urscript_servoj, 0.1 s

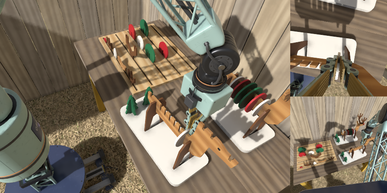R joints 33 37 101 0 42 -38, 681 -420 225, 0 0 -100, 9 -100 0, 6. Torso joints 128. Base. Camera 336 -698 875, 31 57 -76, 89 -46 1
servoj([0.5728, 0.6538, 1.7612, -0.0009, 0.7314, -0.6672])
rq_move(246)
set_torso([0.128])
set_base([0.000, 0.000, 0.0000])

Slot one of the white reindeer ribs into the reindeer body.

servoj([0.5727, 0.6545, 1.7622, -0.0009, 0.7291, -0.6672])
rq_move(231)
